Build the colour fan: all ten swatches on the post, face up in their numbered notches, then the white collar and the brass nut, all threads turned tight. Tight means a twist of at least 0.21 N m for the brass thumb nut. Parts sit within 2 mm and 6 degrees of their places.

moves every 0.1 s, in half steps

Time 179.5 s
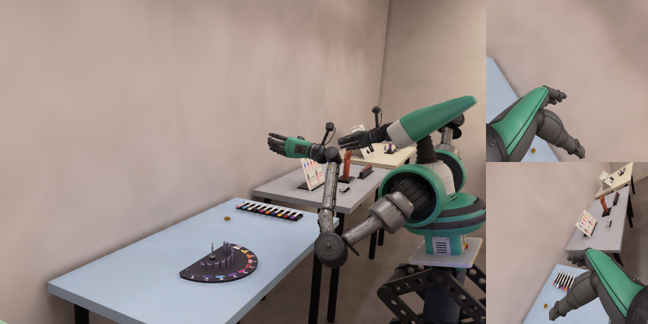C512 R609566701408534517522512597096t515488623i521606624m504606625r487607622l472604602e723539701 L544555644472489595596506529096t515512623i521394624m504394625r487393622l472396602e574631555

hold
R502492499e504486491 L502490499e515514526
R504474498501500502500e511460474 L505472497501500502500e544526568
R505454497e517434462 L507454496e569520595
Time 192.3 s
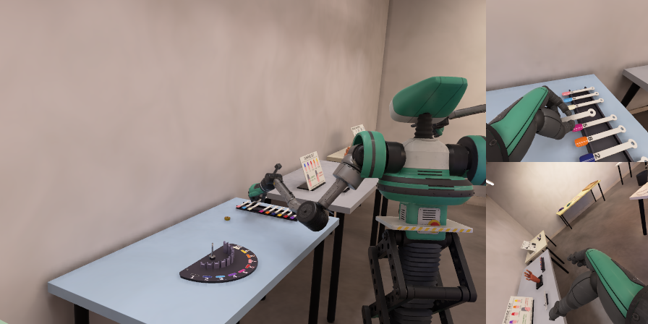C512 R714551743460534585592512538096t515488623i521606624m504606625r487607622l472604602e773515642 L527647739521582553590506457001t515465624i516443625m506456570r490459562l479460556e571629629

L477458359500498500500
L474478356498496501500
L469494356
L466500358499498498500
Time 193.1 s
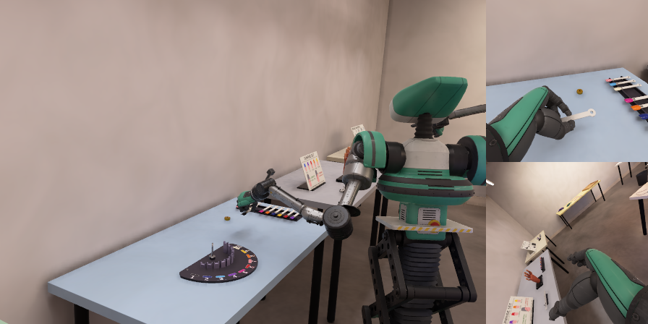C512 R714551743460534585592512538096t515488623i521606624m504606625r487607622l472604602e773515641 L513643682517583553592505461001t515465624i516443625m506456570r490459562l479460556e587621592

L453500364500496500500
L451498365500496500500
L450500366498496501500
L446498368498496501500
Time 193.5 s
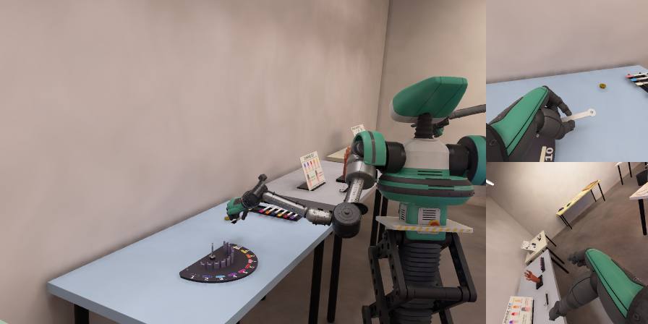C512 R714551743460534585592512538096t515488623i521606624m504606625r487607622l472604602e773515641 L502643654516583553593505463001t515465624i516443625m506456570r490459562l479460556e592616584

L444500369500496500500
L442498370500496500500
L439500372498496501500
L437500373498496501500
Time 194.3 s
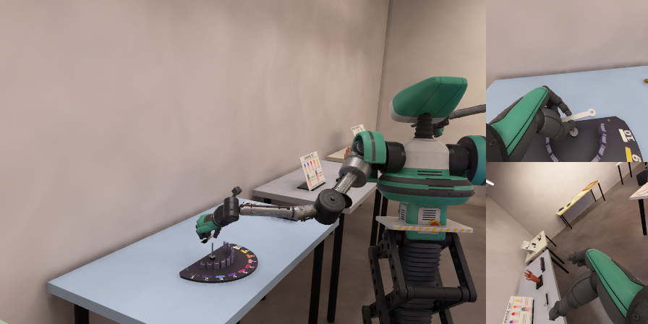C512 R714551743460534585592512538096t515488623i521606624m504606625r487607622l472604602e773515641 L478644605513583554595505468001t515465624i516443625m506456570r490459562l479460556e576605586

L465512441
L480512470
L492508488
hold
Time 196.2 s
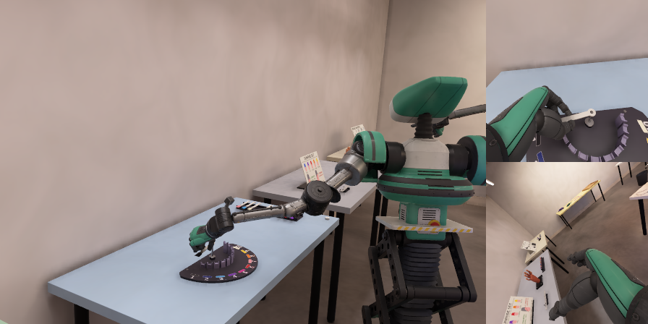C512 R714551743460534585592512538096t515488623i521606624m504606625r487607622l472604602e773515641 L474652597516585551595500470001t515465624i516443625m506456570r490459562l479460556e566600591

L499510503
L501510502
L500506500
hold
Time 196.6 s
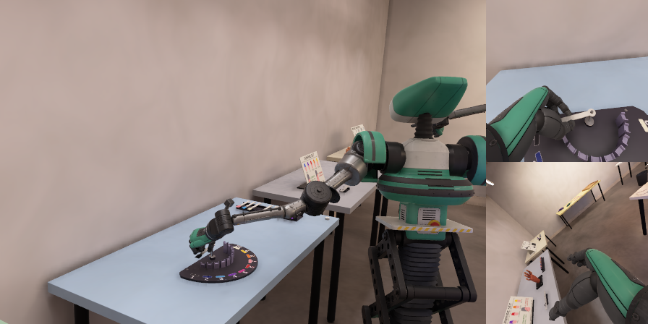C512 R714551743460534585592512538096t515488623i521606624m504606625r487607622l472604602e773515641 L475654597516585551595500470001t515465624i516443625m506456570r490459562l479460556e566600592

hold
hold
L500500500
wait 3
L500512500
L500524500500498500500
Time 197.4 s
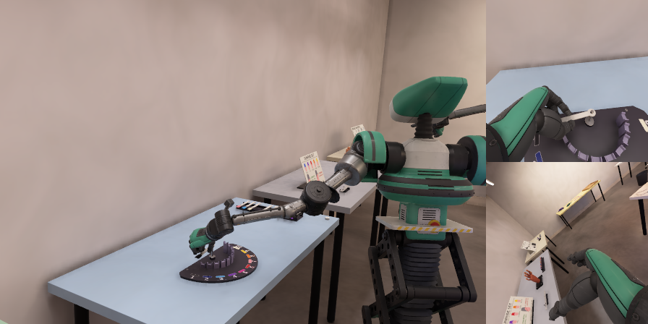C512 R714551743460534585592512538096t515488623i521606624m504606625r487607622l472604602e773515641 L474654597516585551595500470001t515465624i516443625m506456570r490459562l479460556e565600592

L503532501
L502532499
L500532500
L498528501
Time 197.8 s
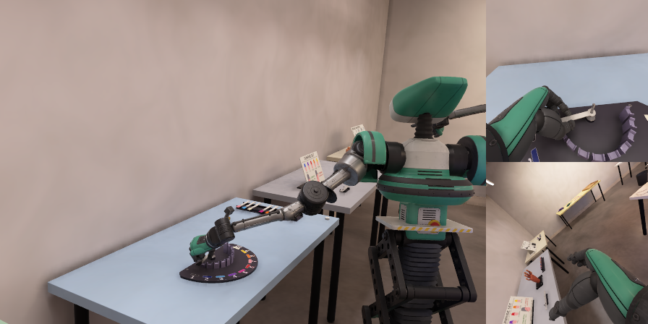C512 R714551743460534585592512538096t515488623i521606624m504606625r487607622l472604602e773515641 L475661597515585551595500470001t515465624i516443625m506456570r490459562l479460556e563601596

L500522500
L500512500t501497499i500503499l500500499
L500506500t500499500i500501500l500500499
Lt500501500i500499500l500500501
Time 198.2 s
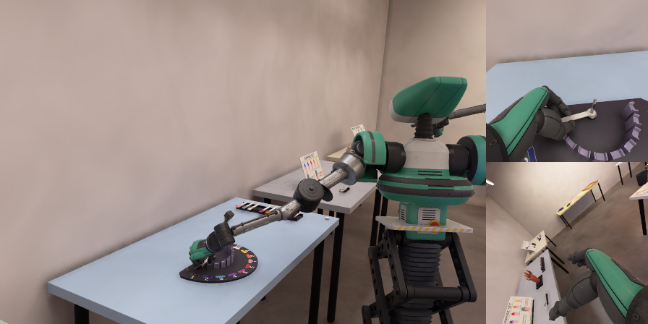C512 R714551743460534585592512538096t515488623i521606624m504606625r487607622l472604602e773515641 L475664598515585551596501470001t515466624i516443626m506456570r490459562l478460556e560600598

Lt500501500i500499500l500500501
Lt500502500i500498500
Lt500503500i500497500
Lt500503500i500497500
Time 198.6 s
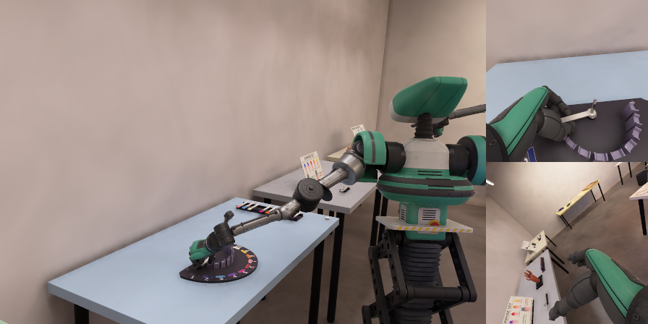C512 R714551743460534585592512538096t515488623i521606624m504606625r487607622l472604602e773515641 L475664598515585551595500470005t515469625i516440626m506456570r490459562l478460557e560600598

Lt500501500i499497500m500500502r500500502l501500501
Ll501501502
Lm500500502r500500502
Lm500500502r500500502
Lm500500502r500500502l500500501
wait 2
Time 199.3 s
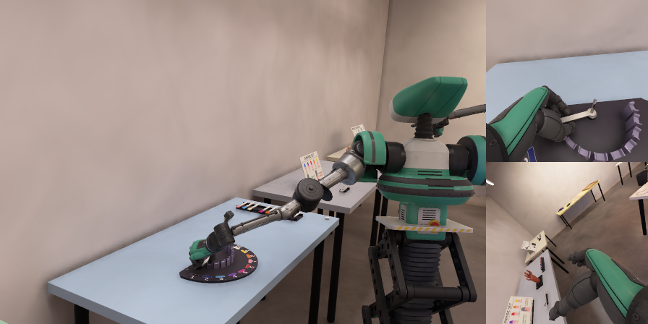C512 R714551743460534585592512538096t515488623i521606624m504606625r487607622l472604602e773515641 L475664598515585551595500470007t515469625i515438626m506456574r490459566l479461559e560600598

L500490500
L500476500
L501454502
L504436507
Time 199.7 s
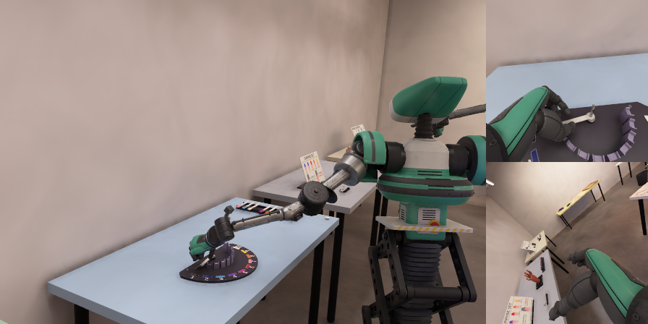C512 R714551743460534585592512538096t515488623i521606624m504606625r487607622l472604602e773515641 L475660598515585551596500470007t515469625i515438626m506456574r490459566l479461559e564601595

L510428529
L517430554503502501500
L528446585e556522465
L534464611503504501500e554524474
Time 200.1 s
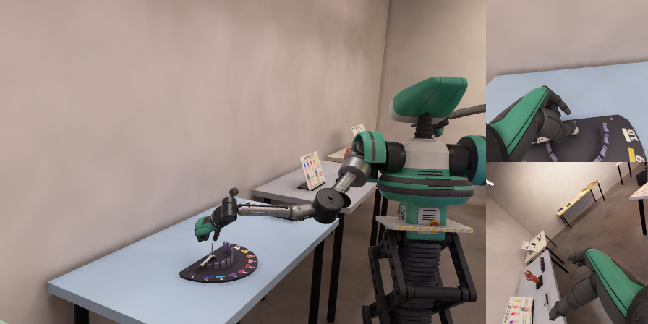C512 R714551743460534585592512538096t515488623i521606624m504606625r487607622l472604602e773515641 L479646610515585551595501470007t515469625i515438626m506456574r490459566l479461559e575605586

L543484628
L545494636503504501500
L551498638503504501500
L551500638504506498500
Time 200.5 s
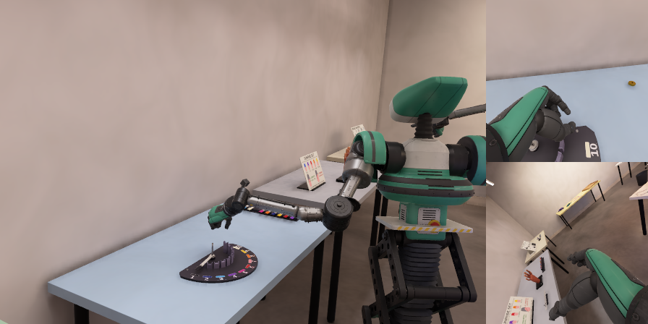C512 R714551743460534585592512538096t515488623i521606624m504606625r487607622l472604602e773515641 L489645638516584551595502468007t515469625i515438626m506456574r490459566l479461559e584611584

L554500636
L556500635503504501500
L558500635503504501500
L559500634503506501500
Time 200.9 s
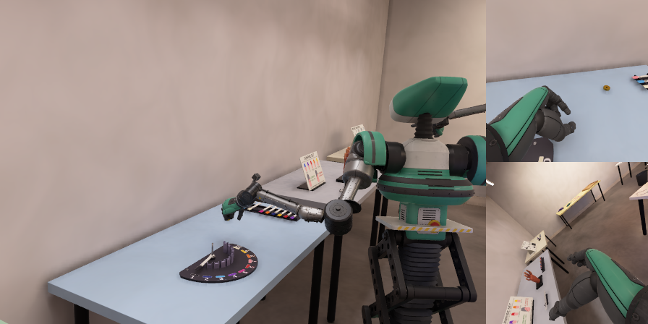C512 R714551743460534585592512538096t515488623i521606624m504606625r487607622l472604602e773515641 L500645665517584552594502465007t515469625i515438626m506456574r490459566l479461559e585614586

L561500633
L563500632502504499500
L565500631502504499500
L569500631503506501500
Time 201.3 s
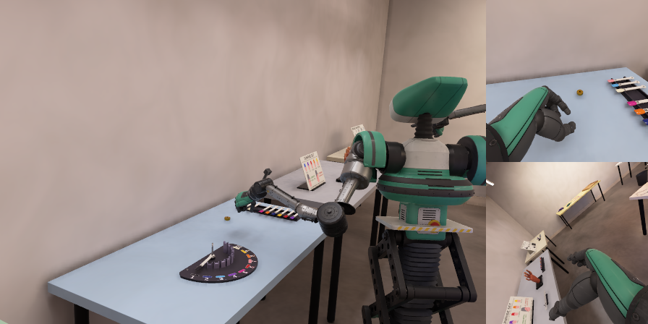C512 R714551743460534585592512538096t515488623i521606624m504606625r487607622l472604602e773515641 L513645692519583552593503462007t515469625i515438626m506456574r490459566l479461559e582619593

L571500630503506501500
L572500627502506499500
L574504626500504500500
L574508626501504502500e476524575
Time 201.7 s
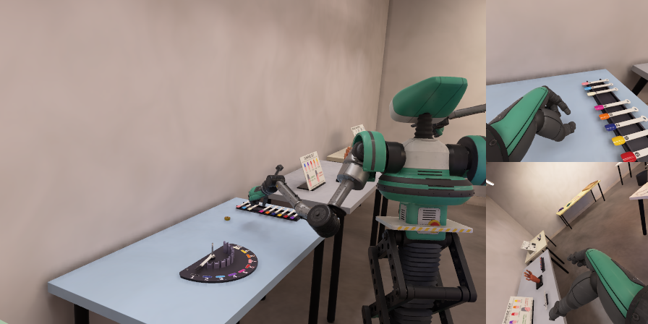C512 R714551743460534585592512538096t515488623i521606624m504606625r487607622l472604602e773515641 L529645719520583553591504459007t515469625i515438626m506456574r490459566l479461559e577625606

L575516625503506501500
L576526623503506501500
L574538615
L569542604500504500500
